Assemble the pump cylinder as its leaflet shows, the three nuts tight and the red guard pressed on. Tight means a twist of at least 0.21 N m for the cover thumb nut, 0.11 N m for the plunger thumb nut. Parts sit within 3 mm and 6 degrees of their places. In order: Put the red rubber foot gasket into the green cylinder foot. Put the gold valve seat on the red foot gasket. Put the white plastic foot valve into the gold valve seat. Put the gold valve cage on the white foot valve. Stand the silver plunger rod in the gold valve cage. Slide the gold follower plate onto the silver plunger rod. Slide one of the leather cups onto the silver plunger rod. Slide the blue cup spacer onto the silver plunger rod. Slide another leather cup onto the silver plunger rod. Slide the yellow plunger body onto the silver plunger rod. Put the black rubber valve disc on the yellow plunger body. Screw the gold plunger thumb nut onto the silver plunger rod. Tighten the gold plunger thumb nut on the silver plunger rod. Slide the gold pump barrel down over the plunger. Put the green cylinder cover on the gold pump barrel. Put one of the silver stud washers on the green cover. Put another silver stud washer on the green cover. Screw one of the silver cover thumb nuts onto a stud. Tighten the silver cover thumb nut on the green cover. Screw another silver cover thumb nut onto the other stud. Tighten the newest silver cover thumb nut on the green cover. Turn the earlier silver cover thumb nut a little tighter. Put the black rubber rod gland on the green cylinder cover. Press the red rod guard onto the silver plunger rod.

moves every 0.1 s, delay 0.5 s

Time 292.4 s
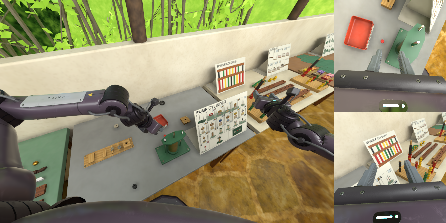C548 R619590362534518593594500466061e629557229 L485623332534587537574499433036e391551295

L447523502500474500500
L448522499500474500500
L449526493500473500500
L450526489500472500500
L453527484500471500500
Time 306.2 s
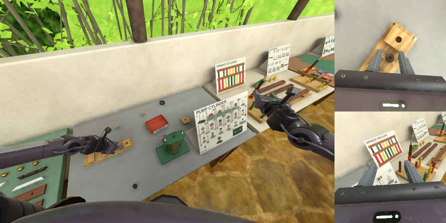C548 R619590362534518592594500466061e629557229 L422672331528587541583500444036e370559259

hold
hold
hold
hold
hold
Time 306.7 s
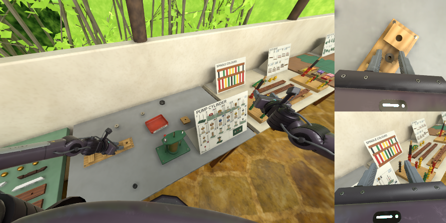C548 R619590362534518592594500466061e629557229 L422674331528587541583500444036e370560260

L500499499
L500494499
L501487499
L508483501500498500500
L517480503500496500500
L526474505500493500500
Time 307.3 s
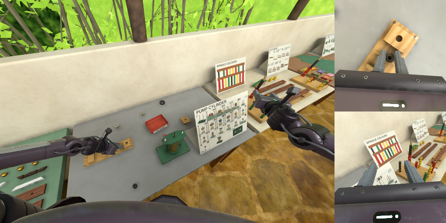C548 R619590362534518592594500466061e629557229 L422674331528587541583500444019e370560260

L534470506500492500500
L539468508500491500500
L540469508500490500500
L540469508500490500500
L541469508500491500500
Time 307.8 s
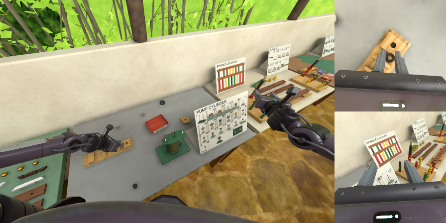C548 R619590362534518592594500466061e630557229 L427665333526587542585500448019e369558258

L542470508500490500500
L542471508500489500500
L543472507500489500500
L543472507500489500500
L543474506499489501500
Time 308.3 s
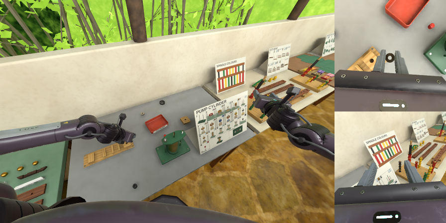C548 R619590362534518592594500466061e629557229 L449648337518586547593500464019e373558269

L545475504499489500500e564474543
L546477502500489500500e568461533
L546478500500489500500e571457522
L547482496500488500500e573460512
L547485493500488500500e574464502
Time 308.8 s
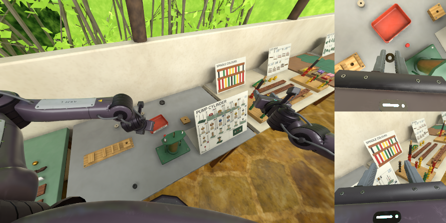C548 R619590362534518592594500466061e629557228 L473632342509586549599500483019e392554296

L545493486500489500500e572470494
L542500478500489499500e569477487
L534506474500490499500e560485484
L524510473500491500500e549491483
L514509478500494500500e535494485
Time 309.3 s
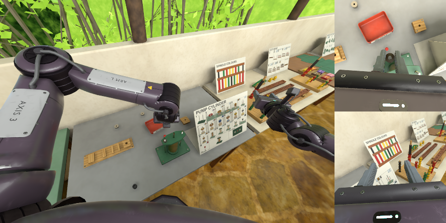C548 R619591362534518592594500466061e629557228 L499622342497587550600500505019e429535312

L506507485500496500500e521499491
L502504492
hold
hold
L499499498
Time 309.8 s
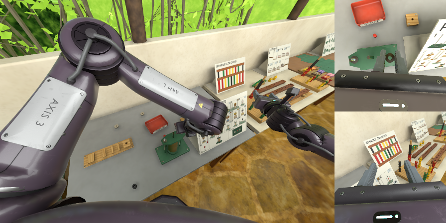C548 R618591362534518592594500466061e628557229 L518624331487587549597500524019e464523305

L499499499
L497500505
L495502511
L494504512
L494505510
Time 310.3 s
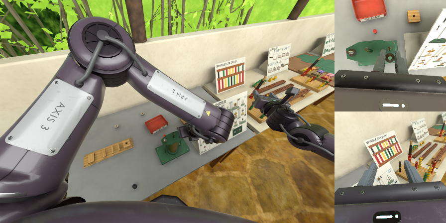C548 R618591362534518592594500466061e629557229 L520625328486587548596500527019e469523302

L496506506
L498507501
L499508499
L499508498
L499508499
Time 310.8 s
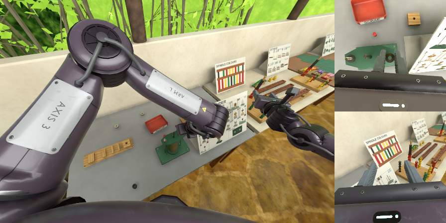C548 R618591362534518592594500466061e628557229 L518627333486587548596500527019e468523303

L499508499
L499508499
L499507499500500500514
L499503499500500499510
hold
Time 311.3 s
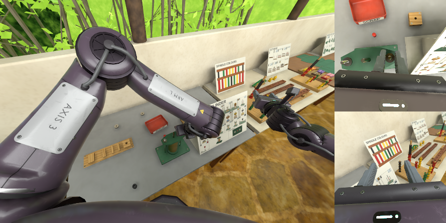C548 R618591362534518592594500466061e629557229 L517631334486586548596500527019e468526305

hold
hold
hold
hold
hold
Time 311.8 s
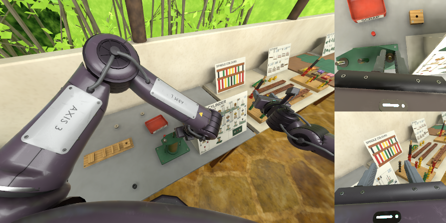C548 R618591362534518592594500466061e628557229 L518635334487587548596500527026e469529305

hold
hold
L498500499
hold
L498499498
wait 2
L500494496
L501487493500499500500
L501481489500497500500
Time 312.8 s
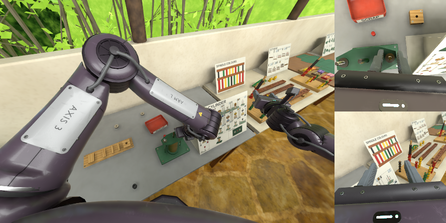C548 R618591362534518592594500466061e628557229 L517635334487587548596500527029e469529305

L499476486499494500500e502487493
L494473487497490499500e501479489
L487474490496486499500e498474487
L476479497496483498500e489477491
L466485505496482498516e480483497
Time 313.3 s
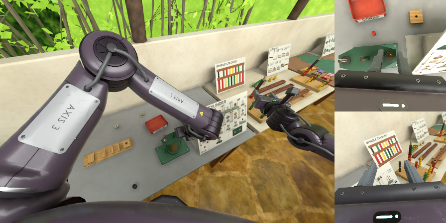C548 R618591362534518592594500466061e628557229 L518632332487587548596500527029e469527305

L457493512495479497500e471492505
L453499516495477496500e465500510
L452505518495477496500
L453509519496477496500
L455512518497477495500
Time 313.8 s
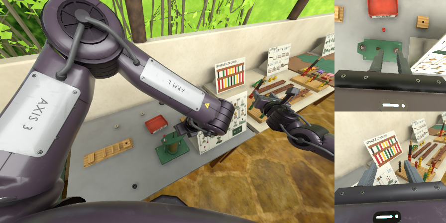C548 R618591362534518592594500466061e628557229 L512619328479589540588500547029e465515300

L456514518497478495500
L457517519497479495500e471514506
L457520519498479495500
L458522518499479495500
L460523518499480495500e471525505
